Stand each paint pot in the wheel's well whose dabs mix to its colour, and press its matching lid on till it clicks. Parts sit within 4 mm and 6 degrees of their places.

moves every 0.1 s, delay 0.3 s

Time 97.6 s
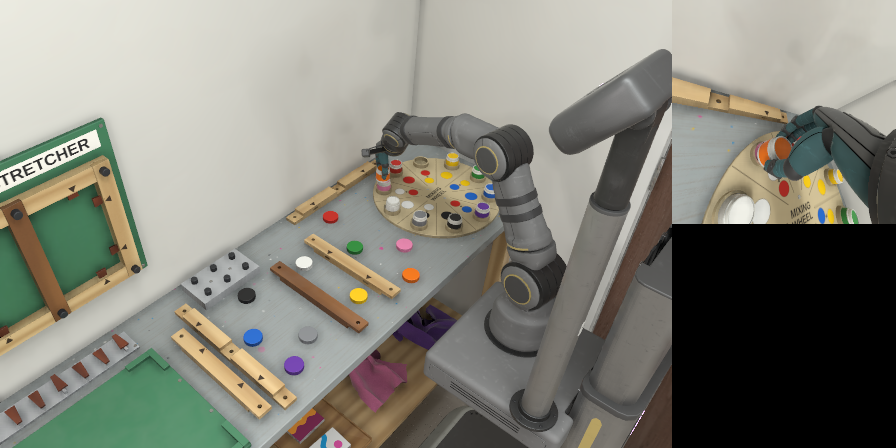C541 R529735579500600499490501599030t513517604i518560605m503560605e576665492

R541502551500513500500t501513497i499492498
R540508549500513500500t501514497i499491498
R537516545500513500500
R525523531501509500500i500491498
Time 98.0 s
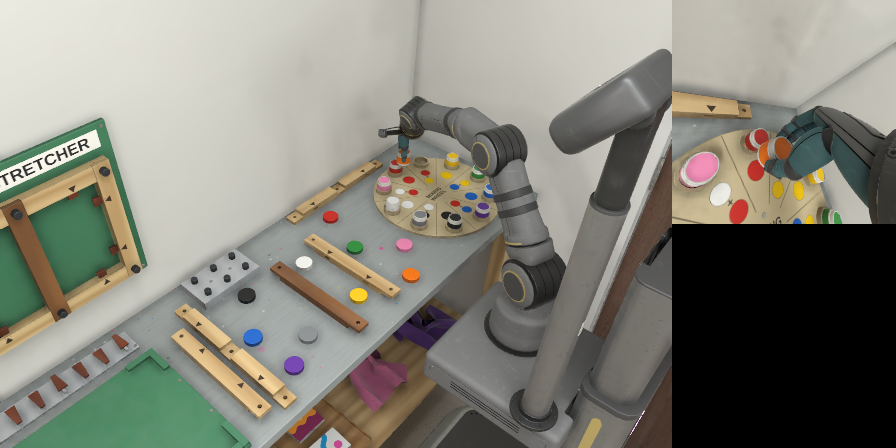C541 R544735598500600500506500600030t513517604i518560605m503560605e577672503

R512526515501505500500t502516497i500490498m500494498
R503518503t501514497i500491498
R500509500t501513497i499492498m501495498
hold
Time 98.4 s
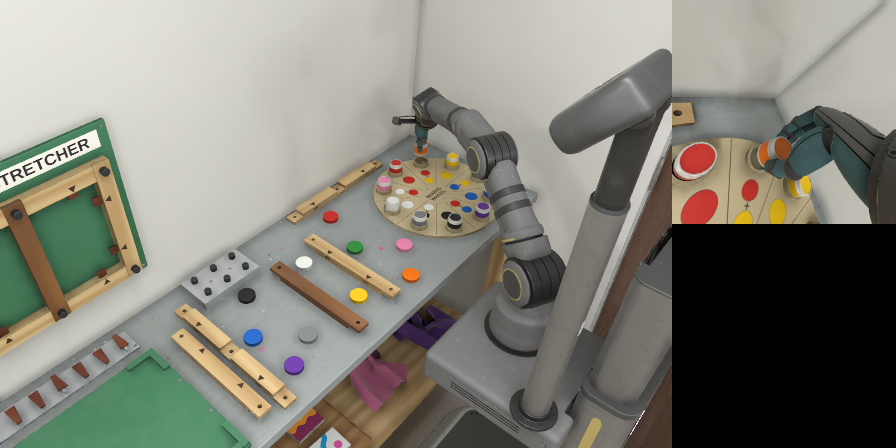C541 R555741612500600499519501598030t513517604i518560605m503560605e577683513

hold
hold
hold
hold
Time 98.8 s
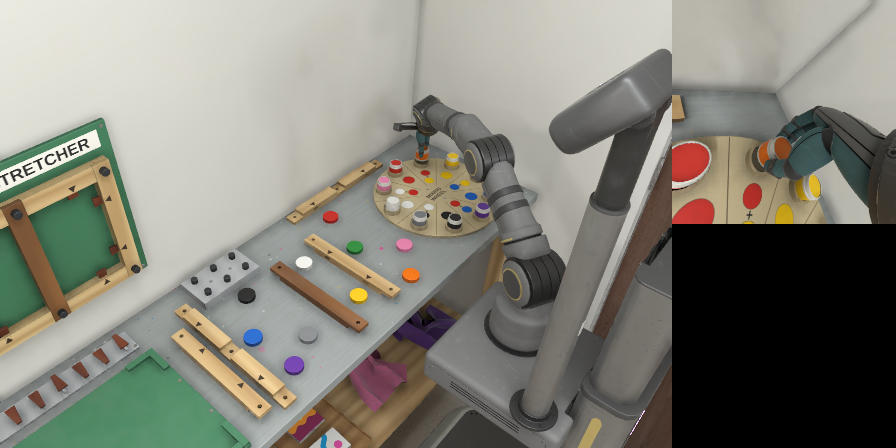C541 R556745613500600500520500598030t513517604i517559605m504559605e577683513

R499499499
hold
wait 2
R500500500
R500502499
